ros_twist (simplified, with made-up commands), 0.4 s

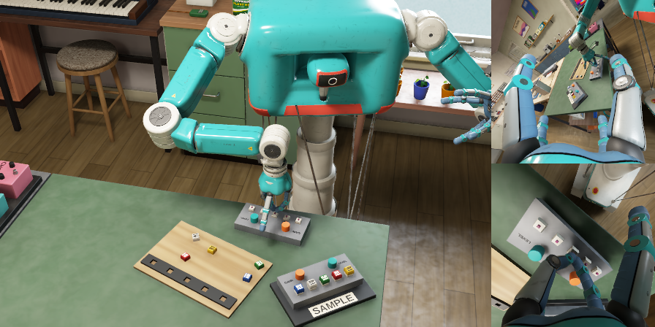R 377 -149 55, 0 1 -100, 39 92 1, 0, tips 0 -3 123, 91 0 113, 0 6 124, -92 0 112. L 369 284 322, 15 -97 -21, -99 -16 3, 126, tips 0 73 123, 73 0 123, 0 -73 123, -73 0 123. Base. Camera 1543 -213 1125, -79 -1 -62, 1 100 -2

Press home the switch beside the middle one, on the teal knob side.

right_twist: {linear: {x: -0.027, y: -0.065, z: 0.001}, angular: {x: 0.00, y: 0.00, z: 0.00}}
right_gripper: {position: 0.000}
right_thumb: {thumb_x: 0.000, thumb_y: 0.010, thumb_z: -0.008}
right_index: {index_x: -0.004, index_y: 0.000, index_z: 0.005}
right_middle: {middle_x: 0.000, middle_y: -0.012, middle_z: -0.011}
right_ring: {ring_x: 0.002, ring_y: 0.000, ring_z: 0.001}
left_twist: {linear: {x: 0.000, y: 0.000, z: 0.000}, angular: {x: 0.00, y: 0.00, z: 0.00}}
left_gripper: {position: 0.126}
left_thumb: {thumb_x: 0.000, thumb_y: 0.000, thumb_z: 0.000}
left_index: {index_x: 0.000, index_y: 0.000, index_z: 0.000}
left_middle: {middle_x: 0.000, middle_y: 0.000, middle_z: 0.000}
left_ring: {ring_x: 0.000, ring_y: 0.000, ring_z: 0.000}
cmd_vel: {linear: {x: 0.000, y: 0.000}, angular: {z: 0.000}}
